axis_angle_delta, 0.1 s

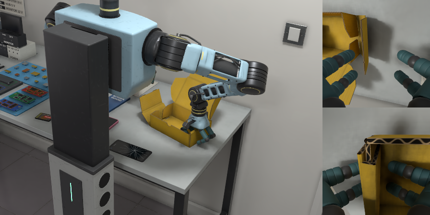R 336 -217 -1, -1 -7 -100, 14 99 -7, 26, tips 19 -19 109, 19 23 109, -19 22 109, -19 -21 109. L 395 105 136, -4 -34 -94, 13 93 -34, 60, tips 19 38 120, 19 -38 120, -19 -38 120, -19 38 120. Base. Camera -972 -871 986, 73 47 -50, 56 -83 5

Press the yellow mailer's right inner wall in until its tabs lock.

right position: 0.0 0.0 -1.1; rotation: -0.79 0.47 -0.41 0.3; gripper: 1.7; thumb: 0.0 0.5 0.0; index: 0.0 -0.5 0.0; middle: 0.0 -0.5 0.0; ring: 0.0 0.5 0.0
left position: 0.1 0.0 -0.1; rotation: -0.48 0.83 -0.27 0.1; gripper: 5.9; thumb: 0.0 0.0 0.0; index: 0.0 -0.1 0.0; middle: 0.0 -0.1 0.0; ring: 0.0 0.0 0.0
base: 0.0 0.0 0.0
